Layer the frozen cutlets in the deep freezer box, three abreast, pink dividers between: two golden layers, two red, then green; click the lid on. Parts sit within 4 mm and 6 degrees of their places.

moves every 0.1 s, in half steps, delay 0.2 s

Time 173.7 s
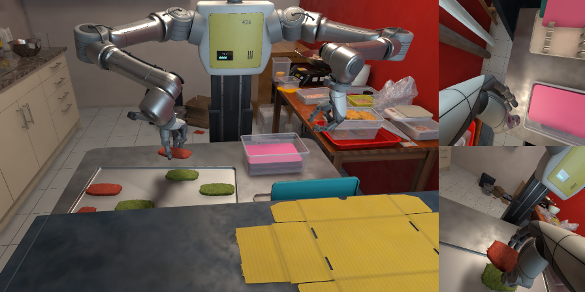C529 R463628474500600502533498595056t513514634i526586636m507587635r489545562e399546502 L581613494445569547440428535016t516465634i526433635m506433635r489456571e658556543

R605482527499538498500e525496482
R604484525501540497500e530494479
R606486524501540497500
R606490524499538498500
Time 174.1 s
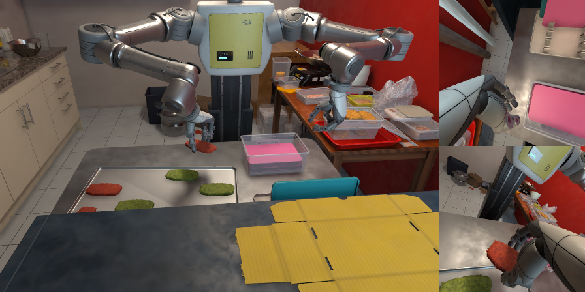C529 R484624479500600502557499582056t513514634i526586636m507587635r489545562e404545498 L581613494445569547440428535016t516465634i526433635m506433635r489456571e658556543

R606492524498538496500
R606496524498538496500e550494475
R607498521499538498500
R607500521499538498500
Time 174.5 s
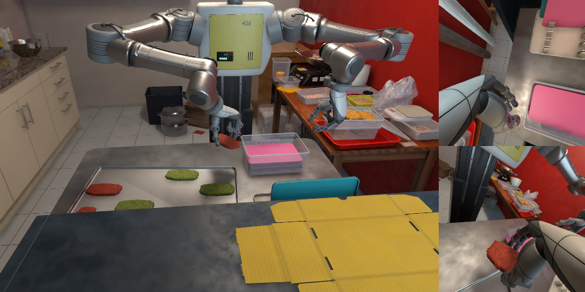C529 R507622484500600502577498564056t513514634i526586636m507587635r489545562e412544493 L581613494445569547440428535016t516465634i526433635m506433635r489456571e658556543

R607504521498540496500
R605504522497540497500
R598502521498536496500
R586502520498530496500
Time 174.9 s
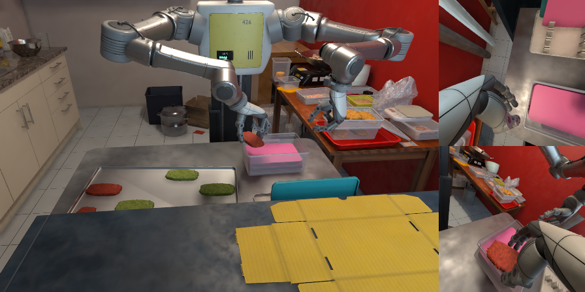C529 R529623487501600502592499540056t513514634i526586636m507587635r489545562e425542488 L581613494445569547440428535016t516465634i526433635m506433635r489456571e658556543

R569502516498524496500e549534491
R552500511499520498500t500508499i499496499
R535500508499514498500t500508499m500496499
R520500506t500508500
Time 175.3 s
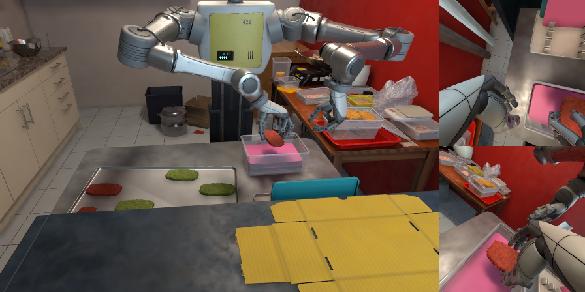C529 R547623491501600501598499519056t513514634i526586636m507587635r489545562e438546484 L581613494445569547440428535016t516465634i526433635m506433635r489456571e658556543

R508500503497504499500t500508500
R501498502t500508500
R497498503499500498500t500508499
Rt500508499
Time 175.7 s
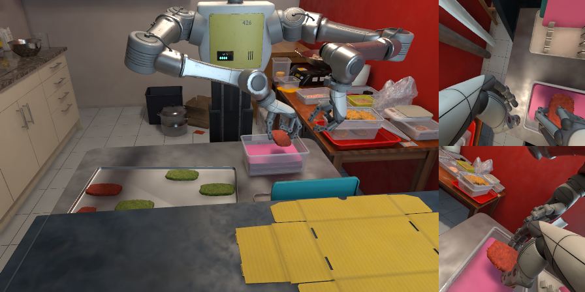C529 R553624492502600501599498512056t513514634i526586635m507586635r489545562e442550484 L581613494445569547440428535016t516465634i526433635m506433635r489456571e658556543

Rt500508499
R497510503t500508499
R498532505t500508499
R497550508t500508499
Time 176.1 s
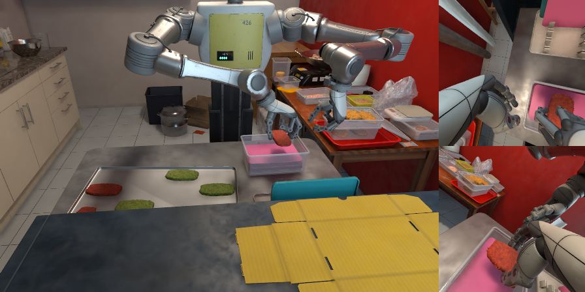C529 R553624492502600500599498512056t513514634i526586635m507586635r489545562e442550484 L581613494445569547440428535016t516465634i526433635m506433635r489456571e658556543

R498554505t500508499i500496500
R497546503t500508500
R496534502t500508500
R496520502t500508500
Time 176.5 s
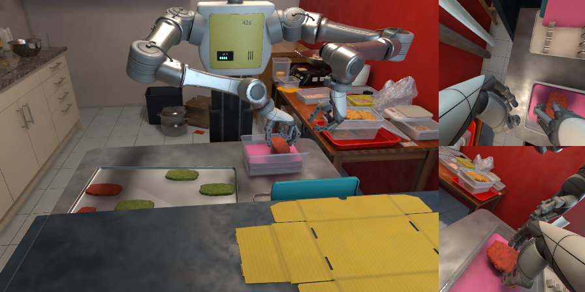C529 R553633492502600500599498512056t513514634i526586635m507586635r489545562e442558485 L581613494445569547440428535016t516465634i526433635m506433635r489456571e658556543

Rt500508500
Rt500508499
Rt500508499
Rt500508499
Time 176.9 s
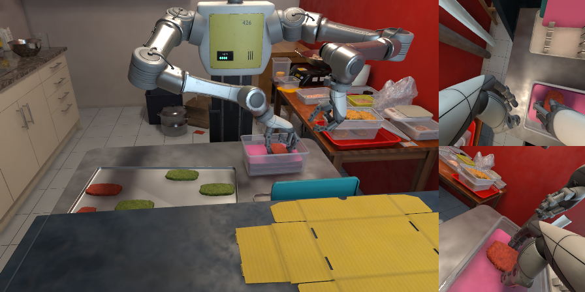C529 R553638492502600500599498512056t513514634i526586635m507586635r489545562e442562486 L581613494445569547440428535016t516465634i526433635m506433635r489456571e658556543

Rt500508500
Rt500508500
R496500502t500508500
Rt500508499
Rt500508499
Rt500508499
Rt499508500
Rt500506500i499497500m500497500
R497498503501500497500t500502500i500499500m500499500
R497496503t500499500i500501500m500501500
R496496502500500496500
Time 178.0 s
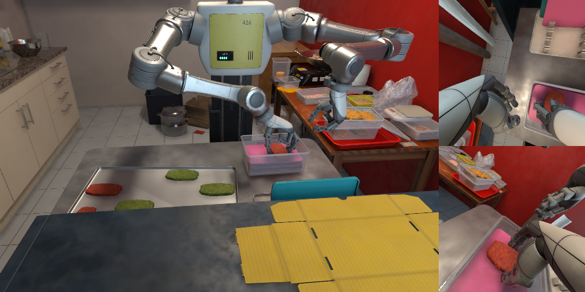C529 R552638492502600500599498512056t513514634i526586635m507587635r489545562e442562486 L581613494445569547440428535016t516465634i526433635m506433635r489456571e658556543

R496496502499500494500t500499500i500501500m500501500
R497496503499500494500t500499500i500501500m500501500
Rt500497500i500503500m500503500
Ri500504500m500503500r500499504
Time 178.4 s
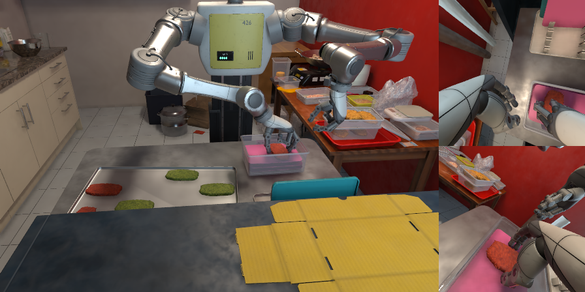C529 R552637492505600501599495512058t512513634i526587635m507588635r489545562e441563486 L581613494445569547440428535016t516465634i526433635m506433635r489456571e658556543

Rr500499506
R496498502501500497500t500501500i500497500m500498500r500498508
R494494501501500484500t501505500i500493500m500494500
R490490502504500470500t501509500i500490500m500491500
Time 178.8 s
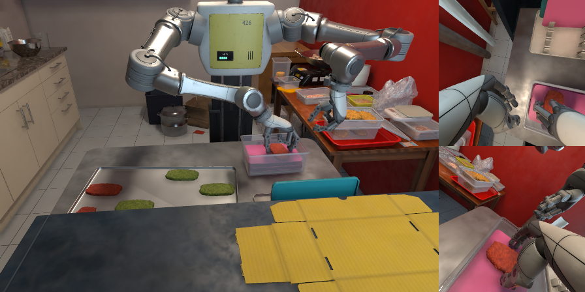C529 R552637492506600500599494512064t512510634i526591635m507591635r489544566e440564486 L581613494445569547440428535016t516465634i526433635m506433635r489456571e658556543

R490488502505500463500t502510500i500490500m500490500
R496490502505500463500t502509500i500495500m500495500
R507494501503500474500t501503500i500496500m500496500
R514500502501500488500i500499500m499500500
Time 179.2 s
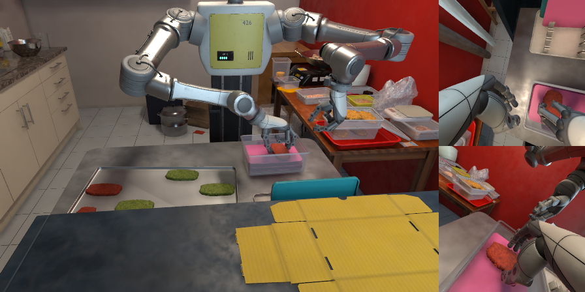C529 R552635492523597503597477512047t513518634i526581635m507582635r489543571e431570490 L581613494445569547440428535016t516465634i526433635m506433635r489456571e658556543

R520500504t500503499i500497499m500497499r500500499
R518502505t500507498i499496499m500496499r500500497
R515502504t500507499r500500497
R510500502t500505500m500497500r500500497
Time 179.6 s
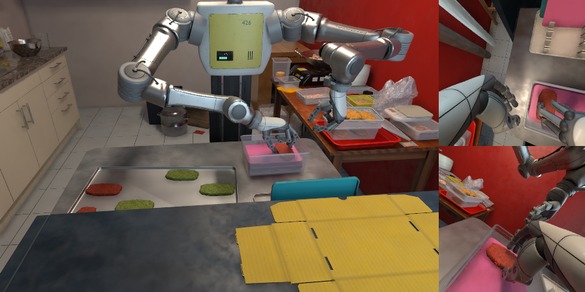C529 R555635492534594504593466511039t514522634i526577635m507578635r489543571e430575492 L581613494445569547440428535016t516465634i526433635m506433635r489456571e658556543

R508498503t499497501i501503501m500502501r500500503
R506498504
hold
Ri500501500
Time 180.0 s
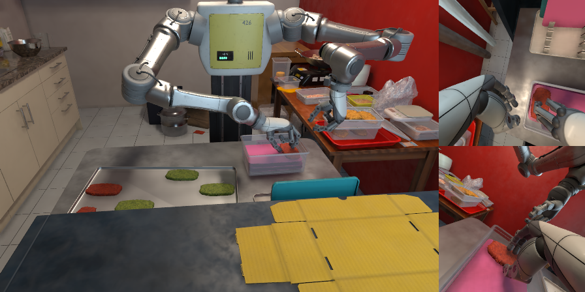C529 R558635492534594504593466511029t515528633i525574634m507574634r489543568e432577492 L581613494445569547440428535016t516465634i526433635m506433635r489456571e658556543

Rt500499500
hold
R495496503t499497500i500502500m500502500 L499498498i500501500m501501500
R483482501501500502500t499493500i500505500m500505500 L504498480493504503500t500498500
R471468498500500504500t498491500i500508500m500508500 L509498458486506509500t501491498i499504499m500504498r500500498
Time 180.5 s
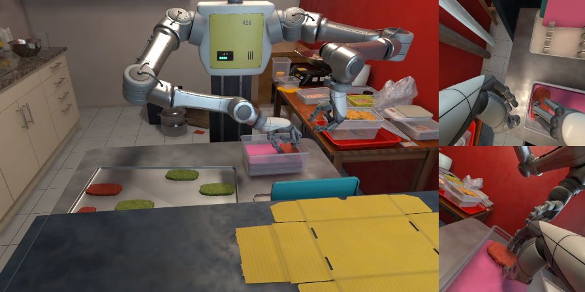C529 R559635493534594504593466511036t514524634i526577635m507577635r489543571e433577492 L581613494445569547440428535016t516465634i526433635m506433635r489456571e658556543

R469462499497500517500t498491500i500510500m500510500 L514500434480510514500t500501500i500499500m500501500r500500501
R475464498496500528500t498491500i500510500m500511500 L519500416475512518500t499503501i500499501m500499501r500500501
R479466498495500537500t498490500i500510500m500511500 L524500405472514520500m500498501
R474468497497502537500t499492500i500508500m500508500 L526502400469516519500
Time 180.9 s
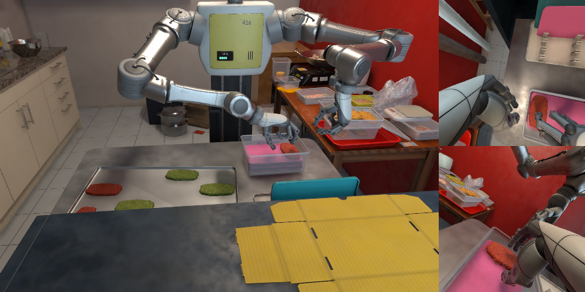C529 R554631492529596503595471511054t513515634i526586635m507586635r489543571e430570490 L583613485443569544446428543009t517461633i525436635m507436634r489456570e657557543

R447472491498512529500e498426490 L525502401466514518500
R416480486498524521500e451454507 L520500405464512517500
R394488481499532512500e414486524 L514500412460510514500
R389494479500534504500 L511502420460508510500
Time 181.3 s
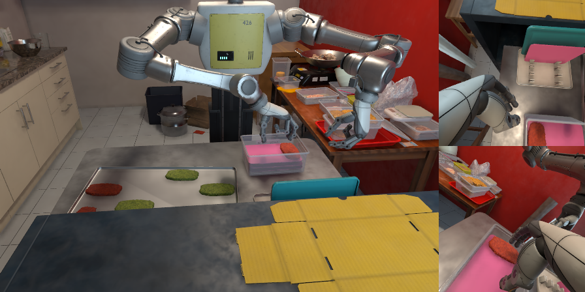C529 R547625490506600500600494508075t511505634i526597635m507597635r489543571e433553486 L589614464437569537462432563015t516465634i525434636m507434635r489456571e655562541

R390498476501536502500 L511504429459504508500
R390500476500536500500 L509506439458500504500
R392502475500538500500 L505508449457498502500
R392502475500536500500 L502508457458496500500
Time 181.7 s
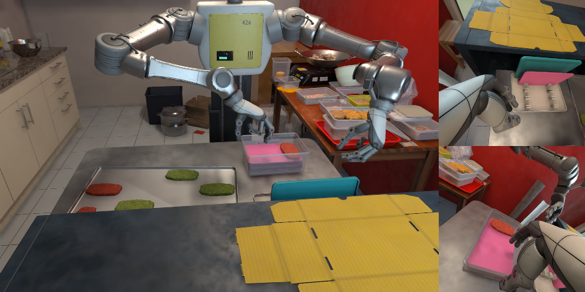C529 R524623485501600500599499484076t511505634i526597635m507597635r489543571e413553493 L591615446434571522472449581015t516465634i525434636m507434635r489456571e653568540

R389504474500536500500 L498508463457494498500
R390506472500536500500 L496510469459492497500
R392508471500538500500e433490564 L495510469459492497500
R393508468498538501500 L495510469459492497500
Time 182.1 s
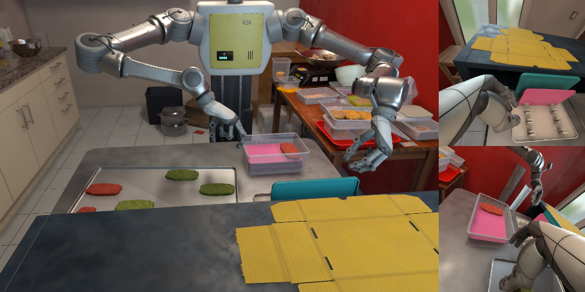C529 R502623479501600499591499458076t511505634i526597635m507597635r489543571e393554507 L593617435434575499471475592015t516465634i525434636m507434635r489456571e652576543

R393510468498536501500 L496510469459492497500
R393512468501536502500 L497512470459492497500
R395512467500536500500 L496512471461494496500
R395512467498536501500 L493514475465494496500
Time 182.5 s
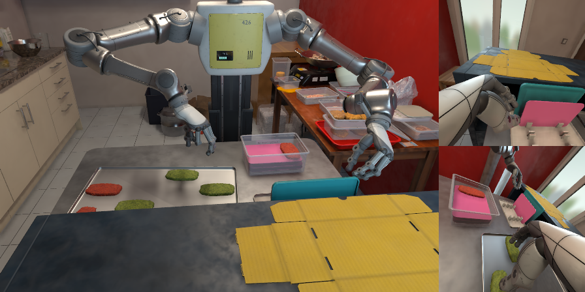C529 R479625473501600499576498435076t511505634i526597635m507597635r489543571e379553521 L592619427436573475466502594015t516465634i525434636m507434635r489456571e649588547

R395512467498538501500 L485518483473496499500
R395512467500538500500 L480524490483496501500
R395510467500536500500e481484535 L481518493
R395510467498536501500e484484532 L488512499496498500500
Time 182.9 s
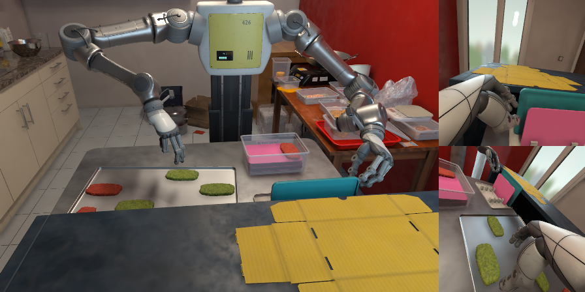C529 R457628466501600499557498418076t511505634i526597635m507597635r489543571e371551534 L591622421439567457463525590015t516465634i525434636m507434635r489456571e639604550

R395510467498536501500
R395512469498538501500 L499500503
R395512469498538501500
R397512468499536503500
